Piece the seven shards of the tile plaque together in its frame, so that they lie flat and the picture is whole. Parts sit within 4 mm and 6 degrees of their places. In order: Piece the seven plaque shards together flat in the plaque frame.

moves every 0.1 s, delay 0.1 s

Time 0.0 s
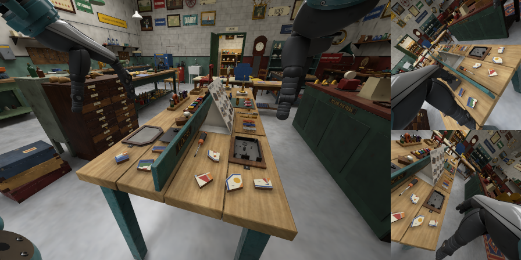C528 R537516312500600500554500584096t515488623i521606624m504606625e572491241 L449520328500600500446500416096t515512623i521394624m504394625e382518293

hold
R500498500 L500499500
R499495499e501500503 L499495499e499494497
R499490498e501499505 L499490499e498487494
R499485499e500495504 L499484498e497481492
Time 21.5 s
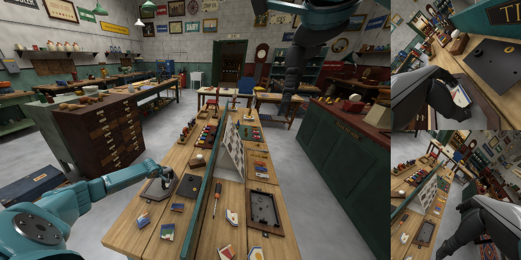C528 R549518332500600500554500584096t515488623i521606624m504606625e572510262 L458659393500600500470500404070t515496624i521411625m504410625e410588314

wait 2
Lt500495500i500505500m500505500
L500500500501499500500
Lt500495500i500505500m500505500
L500500500500500500500t500495500i500505500m500505500
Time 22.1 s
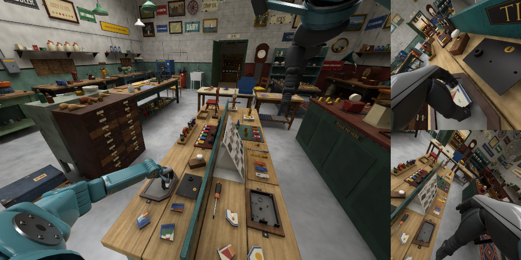C528 R549518332500600500554500584096t515488623i521606624m504606625e572510262 L457659393500600501471501404062t515492624i521415625m504414625e409588314

Lt500495500i500505500m500505500
Lt500495500i500505500m500505500
Lt500496500i500505500m500505500
Lt500498500i500501500m500501500
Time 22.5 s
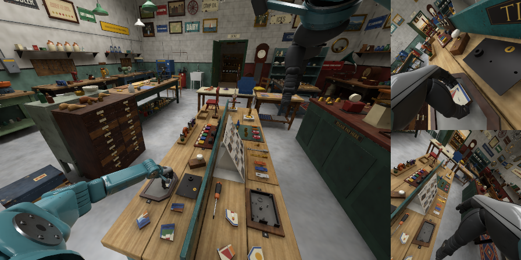C528 R549518332500600500554500584096t515488623i521606624m504606625e572510262 L457659393500600500471500404054t515488624i521420625m504419626e409588314

Lt500493500i500503500m500501500
Lt501487499i500506499m500503499
Lt501486499i500508499m500504499
Lt501486498i500509499m500506499
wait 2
L500498500i500509499
L500495499
L500490496500502500500
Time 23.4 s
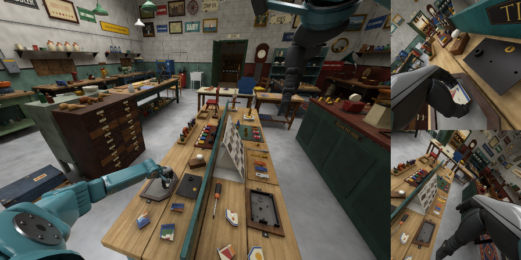C528 R549518332500600500554500584096t515488623i521606624m504606625e572510262 L457658393500600500471500404052t515487624i521421625m504420625e409588314

L500487493500503501500
L500488492500503501500
L501492492500503500500
L501496495
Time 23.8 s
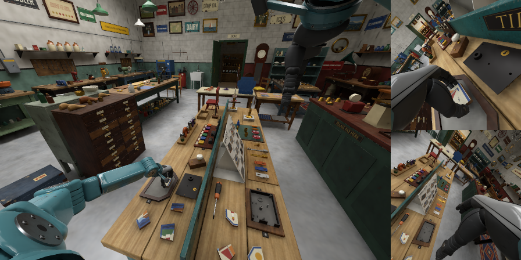C528 R549518332500600500554500584096t515488623i521606624m504606625e572510262 L458654391499600500468500405052t515487624i521421625m504420625e406585313

hold
hold
hold
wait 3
L500501500500501500500
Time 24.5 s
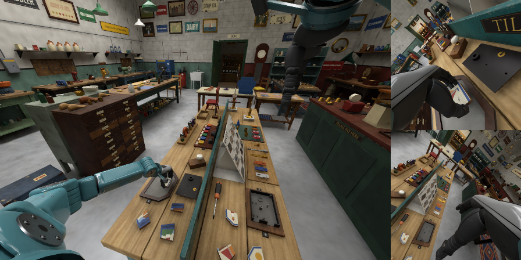C528 R549518332500600500554500584096t515488623i521606624m504606625e572510262 L458653390500600500466500406052t515487624i521421625m504420625e405584313

L500503500
L500504500
L500505500
L500505500
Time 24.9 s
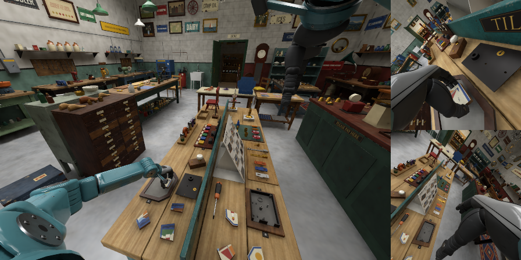C528 R549518332500600500554500584096t515488623i521606624m504606625e572510262 L458654390500600500466500406052t515487624i521421625m504420625e405585313

L500505500
L500505500
L500506500
L501506500
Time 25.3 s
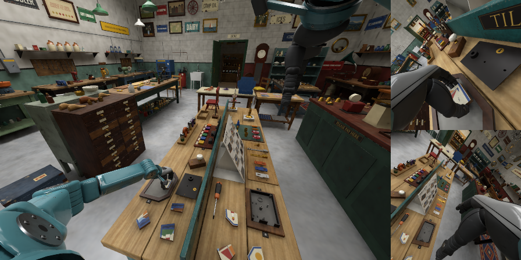C528 R549518332500600500554500584096t515488623i521606624m504606625e572510262 L458657390500600500465500406052t515487624i521421625m504420625e406586313

L501506500
L501504500
hold
hold
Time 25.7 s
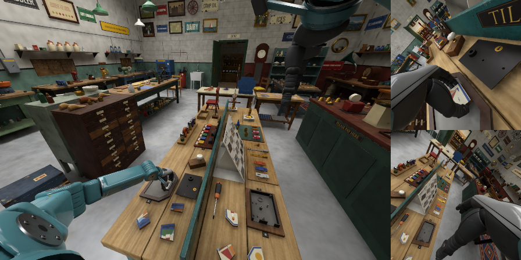C528 R549518332500600500554500584096t515488623i521606624m504606625e572510262 L458659390500600500466500406052t515487624i521421625m504420625e407587313

Lt500488499i500508499m500505499
Lt500495500i500503500m500502500
Lt500501500i500499500m500499500
Lt500501500
L500497500t500501500i500498500m500498500
L500493500t500502500i500498500m500498500
L501485499t500504500i500495500m500495500
L504478497500501500500t500509500i500490500m500491500
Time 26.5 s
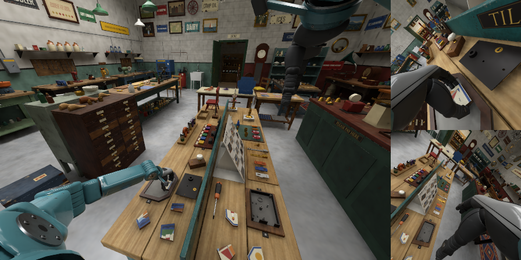C528 R549518332500600500554500584096t515488623i521606624m504606625e572510262 L458657390500600500466500406057t515490624i521418625m504417626e406586313

L512473494500502500500t500513500i500487500m500487500
L522472489499502500500t500510500
L535472482499504500500
L545472477500505500500
